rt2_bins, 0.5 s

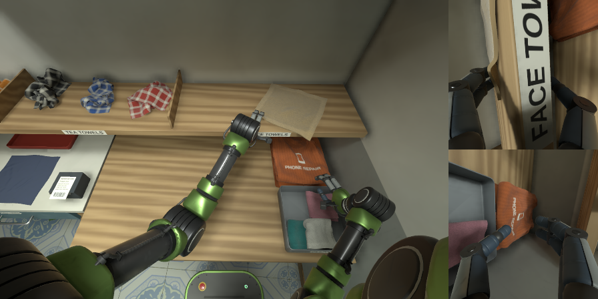R 458 -380 231, 82 22 -54, 52 14 84, 40, tips 0 -29 145, 12 28 146, -12 28 147. L 684 -136 326, 82 -36 -44, -40 18 -90, 83, tips 0 49 146, 12 -51 146, -12 -52 146. Base. Head 0 54. Camera 103 -3 968, 58 0 -81, 0 -100 0

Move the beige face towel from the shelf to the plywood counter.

0 134 138 147 128 125 116 95 128 113 128 128 143 128 128 144 128 127 128 129 128 128 128 121 128 128 128 128 130 128 128 131 128 128 128 128 128 128
